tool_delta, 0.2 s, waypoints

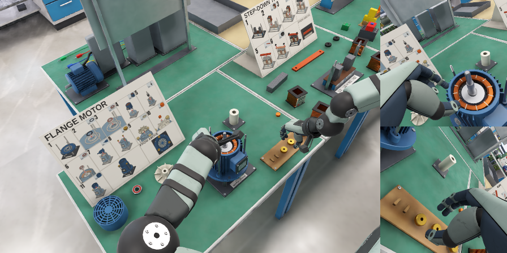R 268 821 586, 0 100 0, -54 0 84, 36, tips 12 15 104, 20 64 105, 5 64 105, -8 34 55. L 6 698 504, 38 89 25, 54 1 -84, 16, tips 13 -19 104, 13 -59 105, 6 -37 61, -9 -34 55. Base. Camera 902, -7 77 64, 100 10 0

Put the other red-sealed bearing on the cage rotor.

R500500500500500500501t500499501i500501500m501501500r500500500 L474512470499499502500t500500500i500500500m500500501r500500500 B500500500
